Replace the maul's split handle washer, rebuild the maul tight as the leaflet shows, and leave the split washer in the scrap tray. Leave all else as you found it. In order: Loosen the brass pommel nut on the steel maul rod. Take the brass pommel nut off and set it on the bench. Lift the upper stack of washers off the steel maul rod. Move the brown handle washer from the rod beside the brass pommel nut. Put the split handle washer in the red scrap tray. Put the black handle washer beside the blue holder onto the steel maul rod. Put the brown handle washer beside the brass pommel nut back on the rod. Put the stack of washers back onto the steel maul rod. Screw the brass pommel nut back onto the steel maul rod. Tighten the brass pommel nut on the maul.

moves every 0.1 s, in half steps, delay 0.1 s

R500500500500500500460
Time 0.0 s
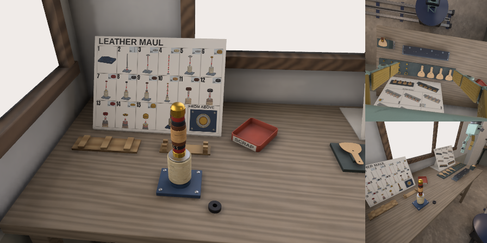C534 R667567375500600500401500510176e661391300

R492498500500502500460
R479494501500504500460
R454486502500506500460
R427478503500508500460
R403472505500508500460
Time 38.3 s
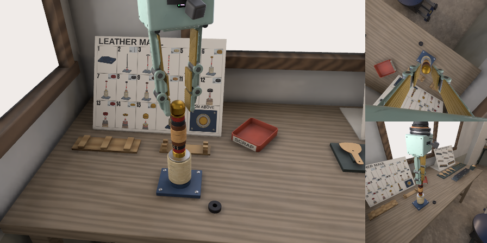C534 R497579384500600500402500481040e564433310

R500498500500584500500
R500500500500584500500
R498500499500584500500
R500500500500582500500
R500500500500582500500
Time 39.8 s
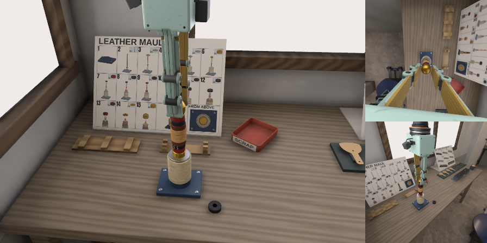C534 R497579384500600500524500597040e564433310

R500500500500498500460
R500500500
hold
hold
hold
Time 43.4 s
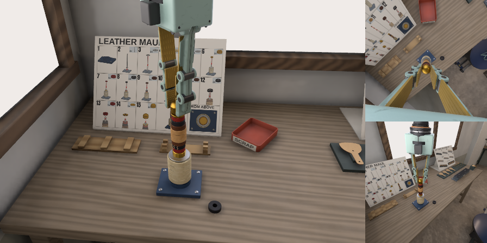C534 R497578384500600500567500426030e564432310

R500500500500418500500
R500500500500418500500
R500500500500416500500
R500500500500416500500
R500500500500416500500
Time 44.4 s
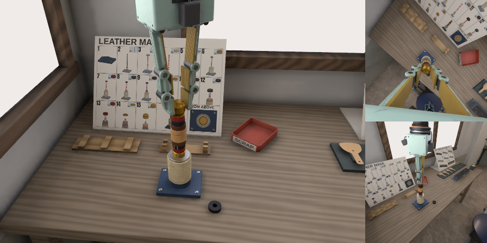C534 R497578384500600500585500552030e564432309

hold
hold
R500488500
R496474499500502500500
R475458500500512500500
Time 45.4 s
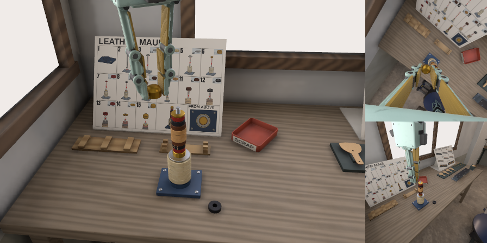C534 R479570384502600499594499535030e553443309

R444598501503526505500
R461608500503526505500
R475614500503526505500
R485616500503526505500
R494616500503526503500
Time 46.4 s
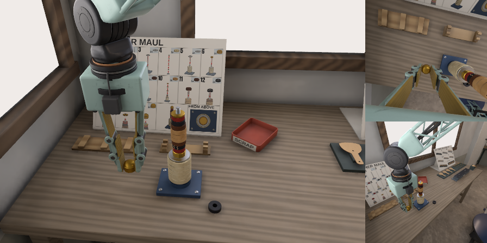C534 R466625384501600499600499490030e539479317

R502544501
R502526501
R500514500
R500508500
hold
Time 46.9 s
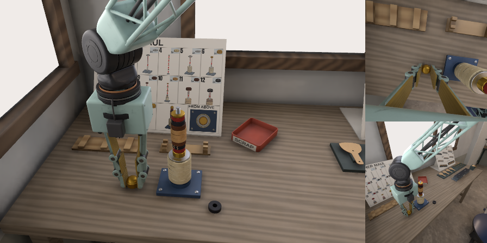C534 R466634384500600500599500489030e538483318

hold
hold
R500500500500500500520
hold
hold
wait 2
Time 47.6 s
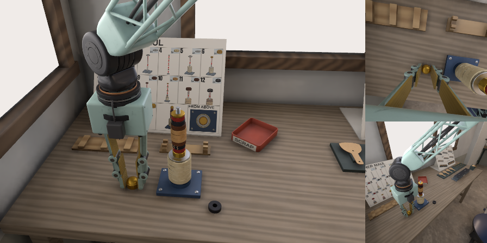C534 R466634384500600500599500489046e538483318

hold
R500492500
R500480500
R500456500
R500430500
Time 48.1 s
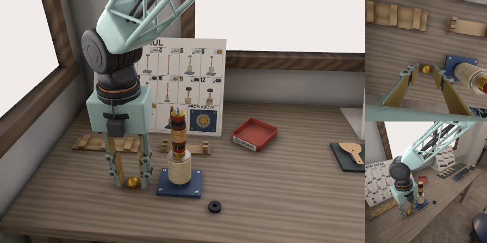C534 R466632384500600500599500489050e539480317

R502406501
R502390501
R504386499
R506384500
R510384501
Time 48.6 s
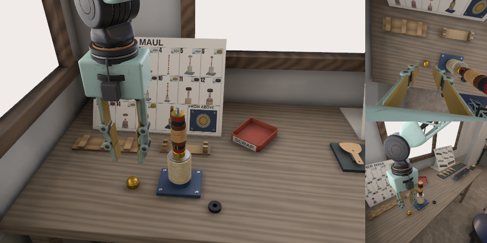C534 R467606384499600501599501489050e544461313

R514384502
R523386500
R533390501
R553406502
R579432501
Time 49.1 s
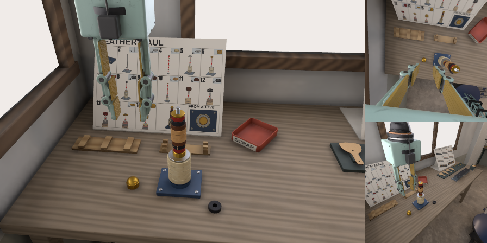C534 R472579384499600501599501489050e551446309

R597466501
R607500502
R586540503
R549580501
R516604500
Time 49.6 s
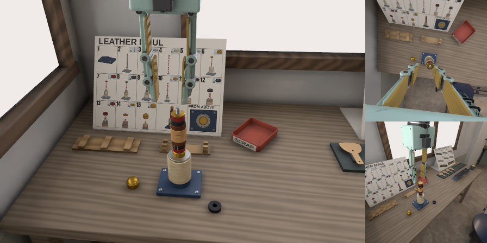C534 R496575384498600500599502489050e565431309

R502608501
R500584500
R500556500
R500530500
R501510498
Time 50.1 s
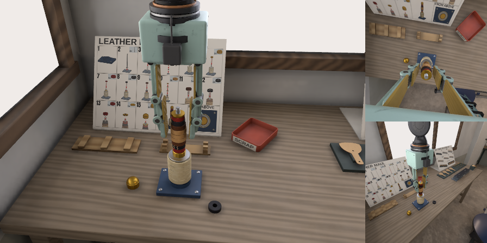C534 R497597384500600499599500489050e560442315

R501502498
hold
R499500502500500500460
R499500502500500500460
R500500500500500500460
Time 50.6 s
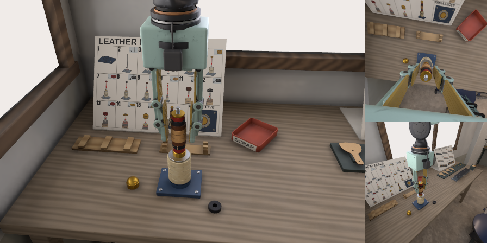C534 R497597384500600500599500489046e560442314

R501500498500500500460
hold
hold
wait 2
R500492500
R500482500
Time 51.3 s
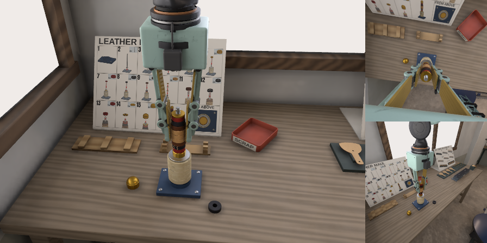C534 R497597384500600500599500489034e560442314

R500462500
R500446500
R500434500
R500430500
R500428500
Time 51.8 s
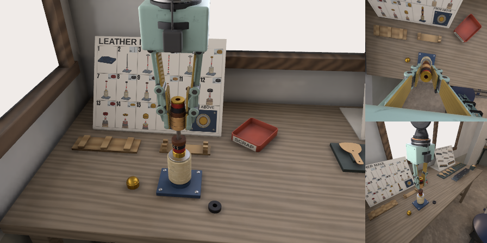C534 R497585384499600500599501489034e563434311

R496430501
R474438514
R447448527
R421476541
R406506547
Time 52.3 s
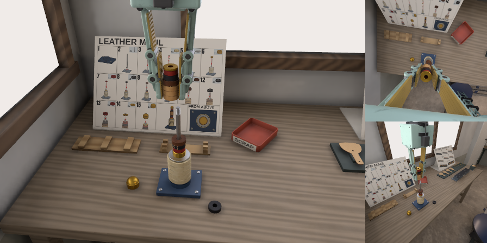C534 R490569388500600499599500489034e561437311

R409546546
R423578539
R445600529
R462610519
R476616512
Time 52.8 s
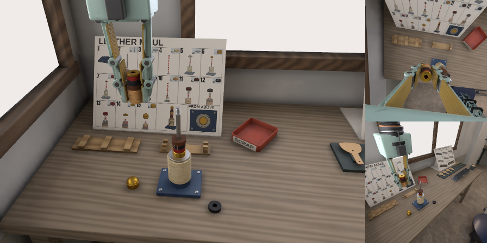C534 R471584397502600498599498489034e547465319

R485618508
R491618504
R496620501
R498618499
R498614499
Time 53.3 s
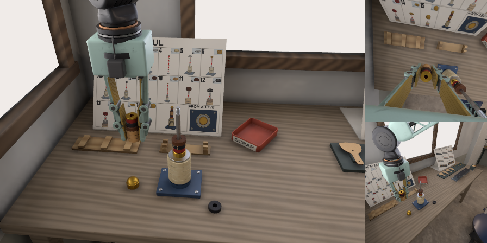C534 R468614399501600499599499489034e543483323

R500596500
R500574500
R500544500
R500526500
R500512500
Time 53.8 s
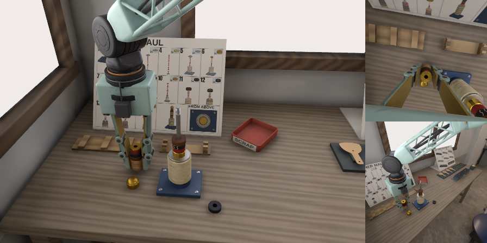C534 R468633399500600499599500489034e541493325

R500508500
hold
hold
hold
hold
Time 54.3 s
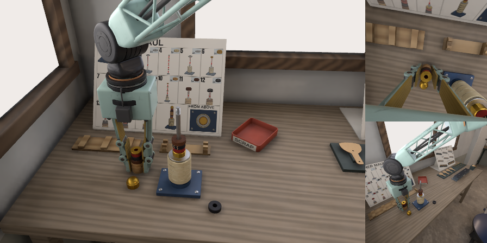C534 R468635399500600500599500489034e541494325

R500500500500500500516
hold
hold
hold
hold
hold
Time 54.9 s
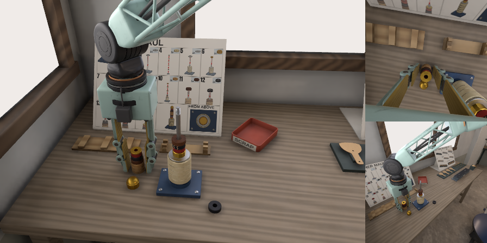C534 R468635399500600500599500489050e541494325

R500494500
R500484500
R500460500
R500434500
R500410500
R501398498
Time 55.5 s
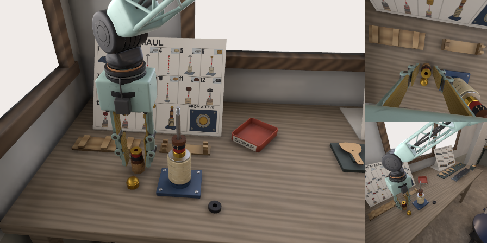C534 R468627399499600500599501489050e542488324

R501392498
R502388499
R507390498
R509392496
R515392492
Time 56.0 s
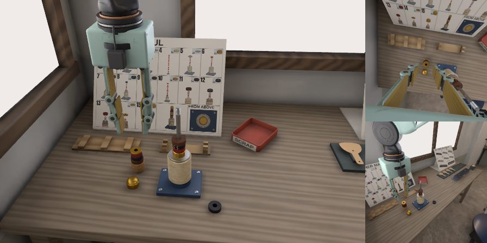C534 R469597398499600501599501489050e547466319

R522392489
R536400481
R553414473
R572440464
R588470457
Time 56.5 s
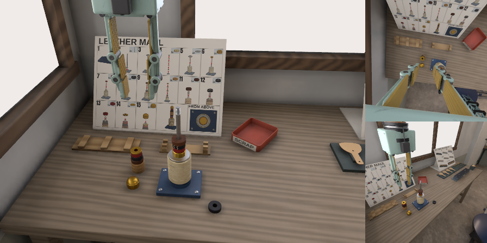C534 R476573394499600501599501489050e554448314

R591508456
R579540461
R555572473
R526596488
R507604498
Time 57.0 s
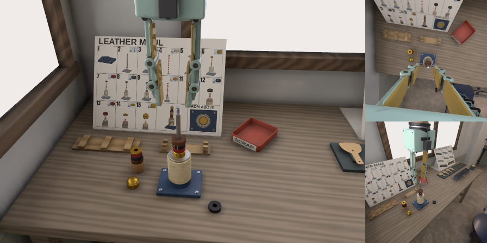C534 R497579384499600501599502489050e564433310

R500600500
R501576498
R500552500
R500526500
R500510500
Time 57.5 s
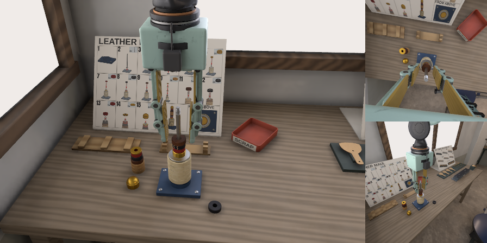C534 R497600384500600499599500489050e559444315

R500502500
hold
R500500500502500501460
R500500500500500500460
R500500500500500500460
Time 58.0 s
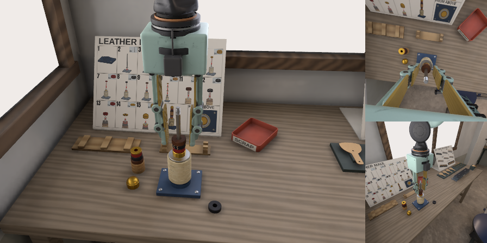C534 R497600384500600500599500489050e559443315

R500500500
R500500500500500500460
hold
R500500500
hold
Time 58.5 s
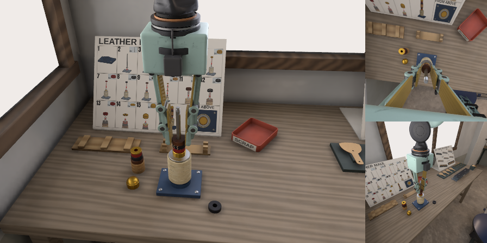C534 R497600384500600500599500489031e559443315

hold
hold
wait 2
R500492500
R500478500
R500456500
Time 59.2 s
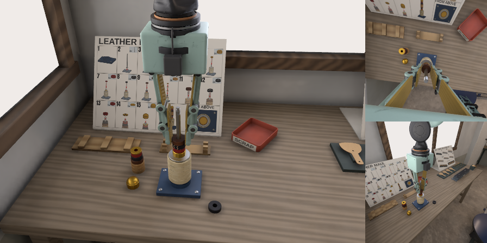C534 R497598384500600500599500489031e560442314

R500440500
R500426500
R500422500
R499422502
R496426499
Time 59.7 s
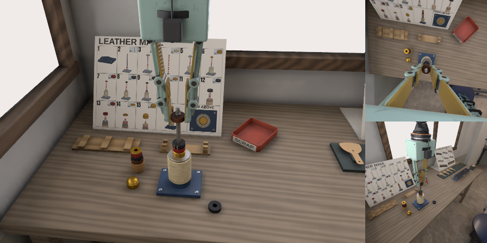C534 R497580384499600501599501489031e564433310

R476434487
R452446477
R426470466
R412494458
R408522457
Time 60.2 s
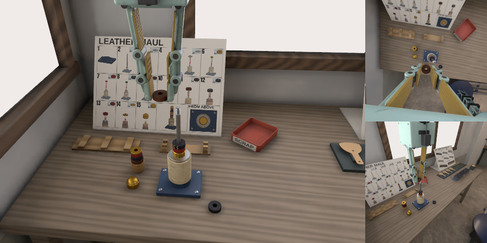C534 R484568378500600500599500489031e559432304

R414542458
R430566467
R447586475
R465600484
R476606489
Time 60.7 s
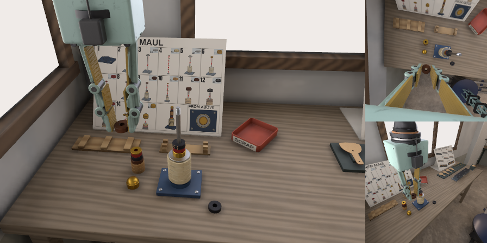C534 R467586370502600499599498489031e545446303

R486608492
R491610495
R497610497
R498608499
R500606500
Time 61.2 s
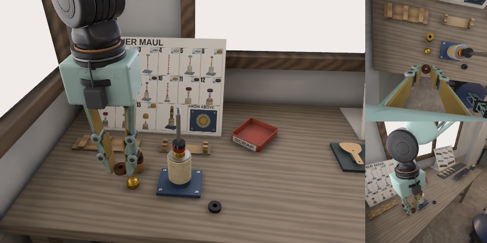C534 R465613369501600499599499489031e539462307

R500600500
R500584500
R502564501
R502540501
R501524498
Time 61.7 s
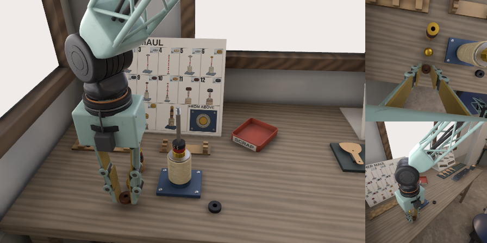C534 R465633369500600499599500489031e535474310

R500512500
R500508500
hold
hold
hold
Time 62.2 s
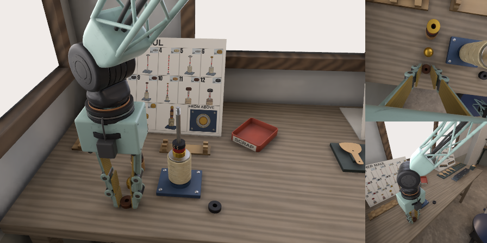C534 R465635369500600500599500489031e535475310

R500500500500500500518
hold
hold
hold
hold
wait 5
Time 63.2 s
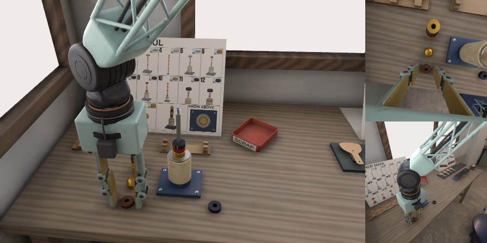C534 R465635369500600500599500489049e535475310

R500498500
R500488500
R500470500
R500442500
R500416500
R502398501
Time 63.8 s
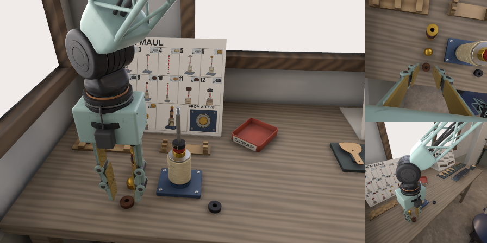C534 R465624369499600500599501489049e537467309

R502388501
R503384503
R505384503
R511386505
R517388507
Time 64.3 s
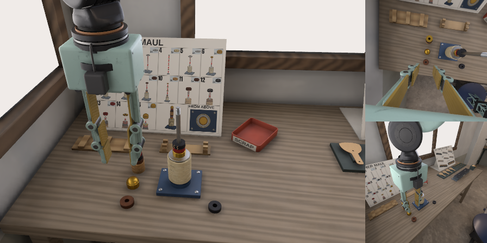C534 R466597369499600501599501489049e543452305

R524388513
R535396518
R557416528
R577440537
R593472546
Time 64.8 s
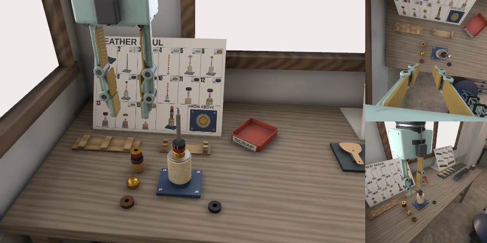C534 R478571375499600501599501489049e556433302

R597498549
R586532542
R564564532
R533594517
R511608505
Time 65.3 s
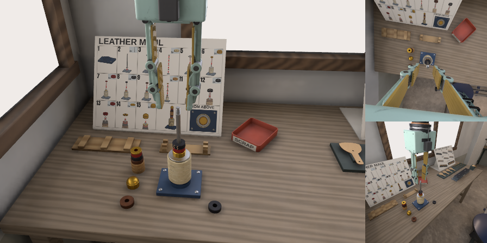C534 R497581384499600499599501489049e564433311

R500606500
R500596500
R500570500
R500544500
R501518498
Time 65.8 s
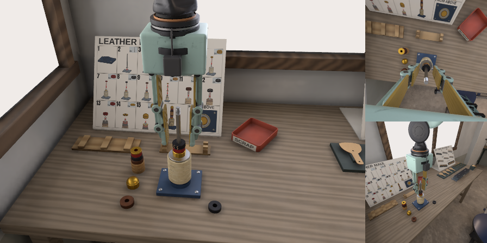C534 R497602384500600499599500489049e559445316

hold
hold
R500500500500500500460
R499502502500500500460
R499500502500500500460
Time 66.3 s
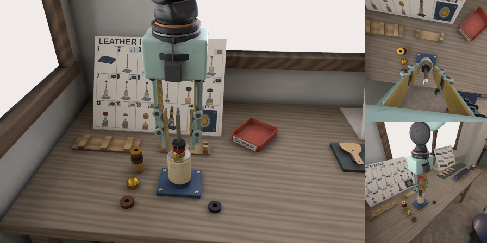C534 R497603384500600500599500489049e559445316

hold
R500500500500500500461
hold
hold
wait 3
R500490500
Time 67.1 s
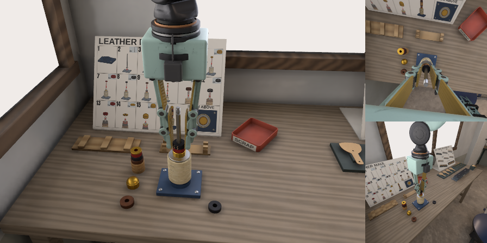C534 R497603384500600500599500489028e559445316

R500474500
R501450498
R500432500
R500420500
R498414499
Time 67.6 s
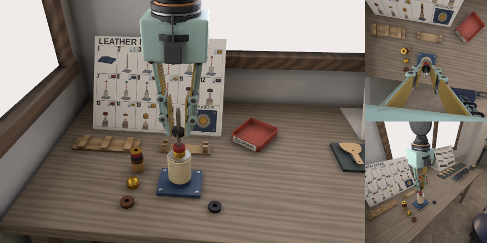C534 R497589384499600500599501489028e562437312

R500416500
R506420502
R532442513
R559468526498506499500
R585502537498538499500
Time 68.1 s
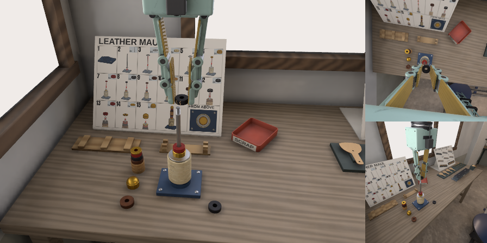C534 R503573387500600501599500488028e569428309

R598522543498572499500
R601536548501588498500
R600540550501592498500
R596542553501592498500
R591546556501592498500
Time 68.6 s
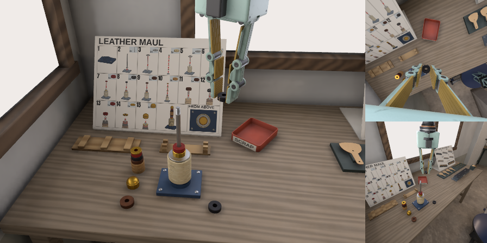C534 R528581399499600499564500423028e582428319

R584550564501590498500
R577554568501590498500
R568560572503592497500
R558564576503592497500
R547570579504592499500
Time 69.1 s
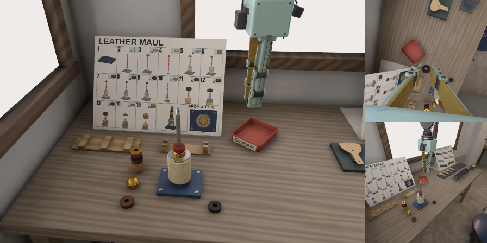C534 R547595417500600498486498401028e590440334

R536576580504586499500
R525582569504554499500
R518586555
R512574532506502500500
R505556514
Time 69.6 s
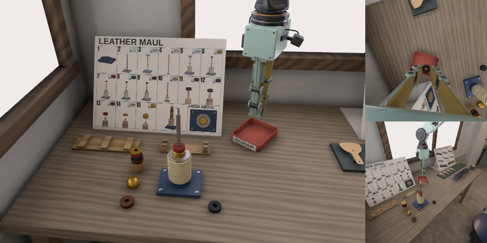C534 R554616432501600498447498415028e592461347

R499530504
R496514499
hold
R499500498
hold
